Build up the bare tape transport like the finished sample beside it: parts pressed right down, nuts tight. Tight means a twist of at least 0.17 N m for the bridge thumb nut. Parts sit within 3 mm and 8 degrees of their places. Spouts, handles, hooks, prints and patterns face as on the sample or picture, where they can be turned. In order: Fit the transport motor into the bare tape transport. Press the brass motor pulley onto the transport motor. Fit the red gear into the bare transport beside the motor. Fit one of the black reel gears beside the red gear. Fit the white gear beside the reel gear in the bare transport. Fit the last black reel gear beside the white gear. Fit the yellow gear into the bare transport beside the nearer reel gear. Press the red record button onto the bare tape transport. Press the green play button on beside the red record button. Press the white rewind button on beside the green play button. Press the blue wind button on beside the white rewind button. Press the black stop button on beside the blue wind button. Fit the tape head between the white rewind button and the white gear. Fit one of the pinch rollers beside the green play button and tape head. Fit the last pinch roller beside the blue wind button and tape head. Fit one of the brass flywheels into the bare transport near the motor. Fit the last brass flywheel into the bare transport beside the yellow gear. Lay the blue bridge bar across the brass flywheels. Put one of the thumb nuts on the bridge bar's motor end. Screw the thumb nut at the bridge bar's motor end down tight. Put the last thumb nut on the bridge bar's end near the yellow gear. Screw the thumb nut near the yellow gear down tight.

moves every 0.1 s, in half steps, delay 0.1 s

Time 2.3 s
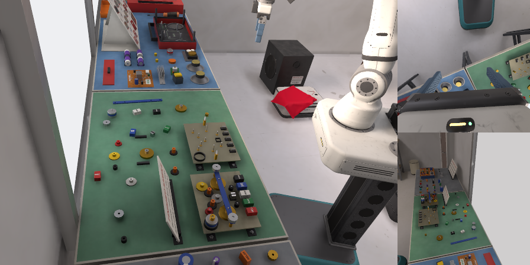C539 R567615552499600500485500401110e637522500

hold
B502500504
B507500515
B514500531
B521501549
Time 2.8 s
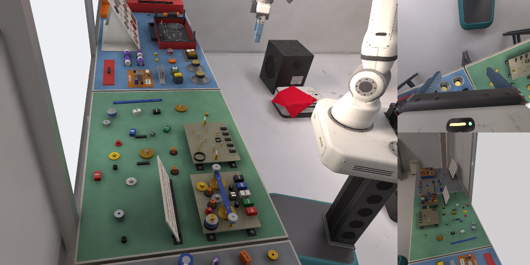C539 R564615550499600500486500401110e635522500

R497500497 B528501566
B533502581
R497502497 B536503592
B536504600
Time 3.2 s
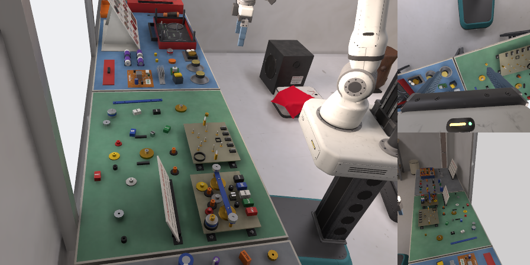C539 R543615536499600500500500400110e623522497

R502500499 B537506603
B537508597
R498500495 B532508586
B525508573
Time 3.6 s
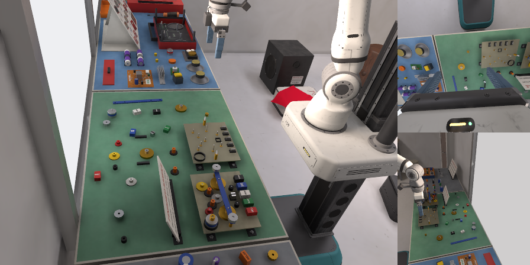C539 R518616505499600500524501403110e605522487

B521512547
R498500496 B514514524
R501500502 B505515508
R505498511
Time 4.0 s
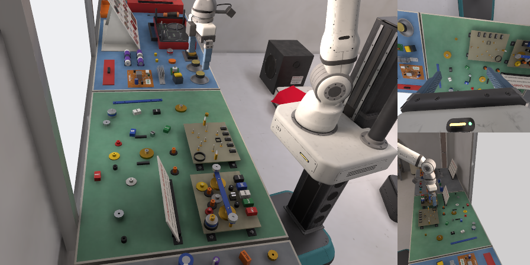C539 R507616488499600500537500407110e595522480

hold
R499500498
hold
hold
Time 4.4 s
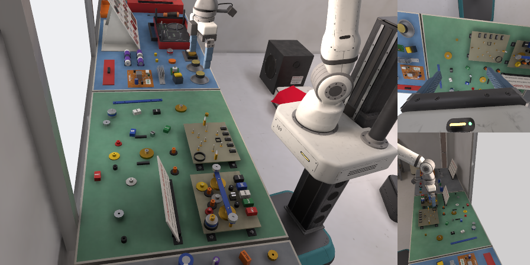C539 R508616489499600500537500407110e595522480

hold
hold
R498502501 B500500500
R494506501
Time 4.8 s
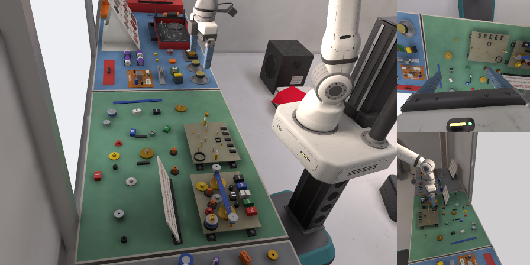C539 R509615489499600500537500407110e595522481

R485512500
R470522500500500500460
R452530499500498500460
R440536502500498500460
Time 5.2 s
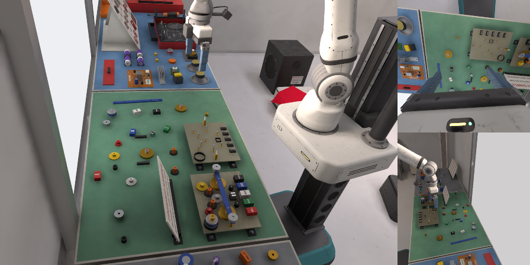C539 R504619489499600500537500407106e591523481

R425544502500498500460
R413550501500496500460
R409554501500496500461
R408556503
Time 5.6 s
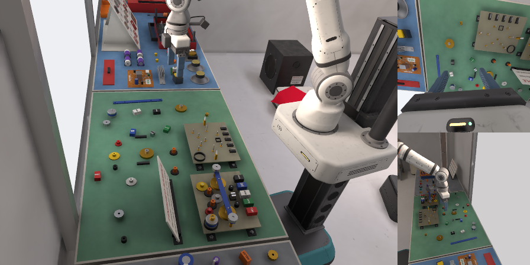C539 R487629489500600500539500408070e574529482

R408560503501498502500
R407562501
R407562501499496503500
R405562502498496501500
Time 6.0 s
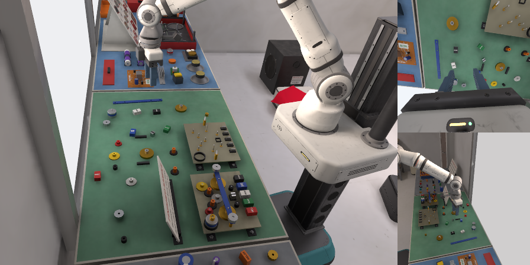C539 R467642489500600500541500409045e554543483

R406562504500498500500
R409562502500498500500
R416558502501496502500
R425552502
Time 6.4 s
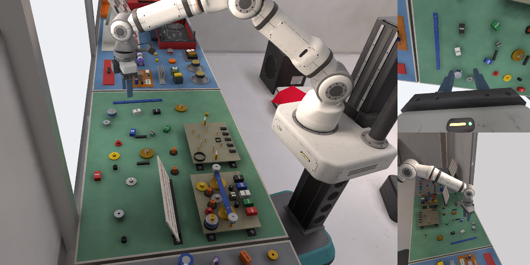C539 R447656490501600500543499410045e536563484

R439548500
R454542500
R472536501
R485528500500498500500
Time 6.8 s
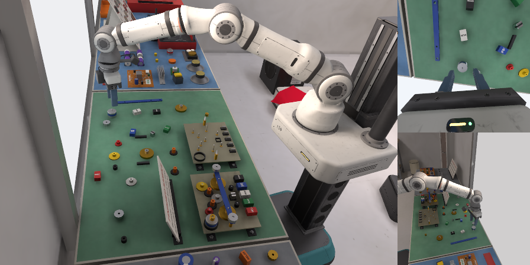C539 R435666490500600500544500410045e525583484

R494518501
R498512501
hold
hold
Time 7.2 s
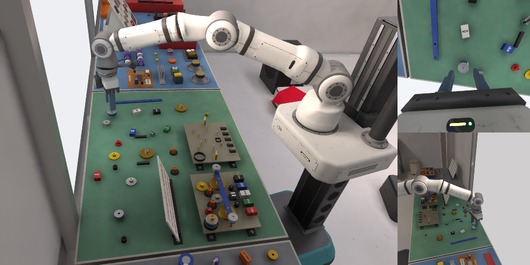C539 R433670490500600500545500410045e523588484

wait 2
R502508499
R502516499
R503524501
R501528502
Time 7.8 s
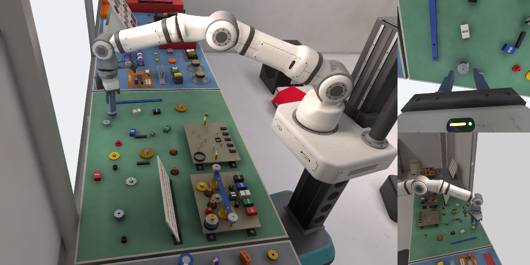C539 R434672490500600500545500410045e523589484

R501528502
R500526500
R500518500
R500510500
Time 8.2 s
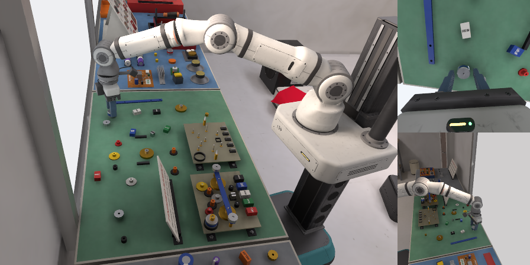C539 R434678490500600500545500410045e522591484

hold
hold
R500500500500500500460
R500500500500500500460
R500500500500500500460
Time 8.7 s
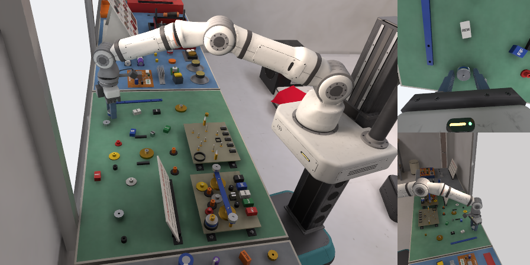C539 R434679490500600500545500410045e522592484

hold
R501498502500500500465
hold
hold
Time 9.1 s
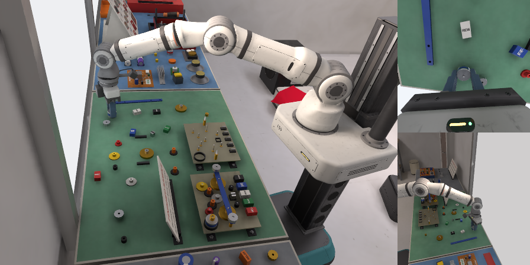C539 R434679490500600500545500410030e522592484

R502500499
hold
hold
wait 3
R503488497
